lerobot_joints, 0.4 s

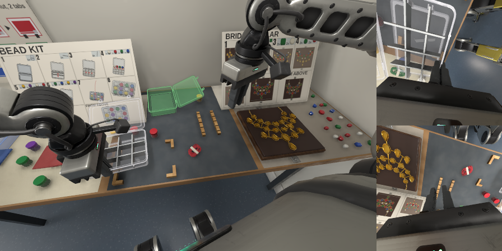R joints 108 70 -96 123 -79 96 -139, 350 -280 172, 0 0 -100, -20 98 0, 16. L joints 113 31 -121 124 -82 64 -13, 337 104 75, 0 0 -100, -99 14 0, 2. Torso joints 308. Base. Head -23 49. Camera 112 -31 429, 61 -26 -75, -39 -92 0
{"right_j1.pos": 108.4, "right_j2.pos": 70.5, "right_j3.pos": -96.3, "right_j4.pos": 123.3, "right_j5.pos": -78.7, "right_j6.pos": 96.1, "right_j7.pos": -138.6, "right_grip.pos": 14, "left_j1.pos": 113.4, "left_j2.pos": 31.3, "left_j3.pos": -121.1, "left_j4.pos": 123.6, "left_j5.pos": -82.3, "left_j6.pos": 64.1, "left_j7.pos": -13.2, "left_grip.pos": 2, "t1.pos": 308.2, "forward.pos": 0.0, "left.pos": 0.0, "turn_left.pos": 0.0, "pan.pos": -23.2, "tilt.pos": 48.7}

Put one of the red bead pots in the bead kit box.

{"right_j1.pos": 108.4, "right_j2.pos": 70.4, "right_j3.pos": -96.3, "right_j4.pos": 123.3, "right_j5.pos": -78.7, "right_j6.pos": 96.1, "right_j7.pos": -138.6, "right_grip.pos": 14, "left_j1.pos": 116.2, "left_j2.pos": 43.0, "left_j3.pos": -126.1, "left_j4.pos": 124.1, "left_j5.pos": -83.4, "left_j6.pos": 65.4, "left_j7.pos": -16.5, "left_grip.pos": 0, "t1.pos": 308.3, "forward.pos": -0.1, "left.pos": 0.0, "turn_left.pos": 0.0, "pan.pos": -23.2, "tilt.pos": 48.7}
